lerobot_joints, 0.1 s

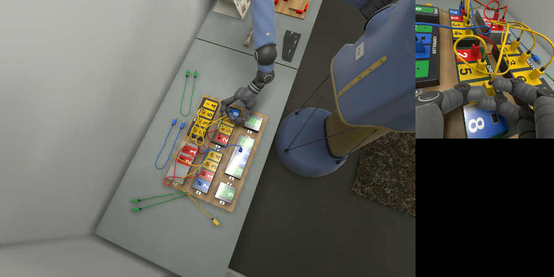R joints 111 19 -123 128 -28 -44 -142, 686 145 908, 59 51 -63, 74 -65 17, 0, tips 0 -9 157, 15 21 162, -15 -1 156. Torso joints 605. Base. Camera 724 614 2005, 5 -32 -95, -100 -1 -5
{"j1.pos": 111.0, "j2.pos": 19.1, "j3.pos": -123.4, "j4.pos": 128.2, "j5.pos": -28.4, "j6.pos": -43.6, "j7.pos": -141.7, "grip.pos": 0, "thumb_x.pos": 0.0, "thumb_y.pos": -9.2, "thumb_z.pos": 156.8, "index_x.pos": 15.2, "index_y.pos": 21.1, "index_z.pos": 162.2, "middle_x.pos": -15.2, "middle_y.pos": -1.4, "middle_z.pos": 156.2, "t1.pos": 604.9, "forward.pos": 0.0, "left.pos": 0.0, "turn_left.pos": 0.0}

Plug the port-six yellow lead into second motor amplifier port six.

{"j1.pos": 110.1, "j2.pos": 19.2, "j3.pos": -123.7, "j4.pos": 127.6, "j5.pos": -27.8, "j6.pos": -42.9, "j7.pos": -142.2, "grip.pos": 0, "thumb_x.pos": 0.0, "thumb_y.pos": 7.2, "thumb_z.pos": 145.9, "index_x.pos": 15.2, "index_y.pos": -3.4, "index_z.pos": 149.8, "middle_x.pos": -15.2, "middle_y.pos": -9.1, "middle_z.pos": 151.4, "t1.pos": 603.7, "forward.pos": 0.0, "left.pos": -0.1, "turn_left.pos": 0.0}
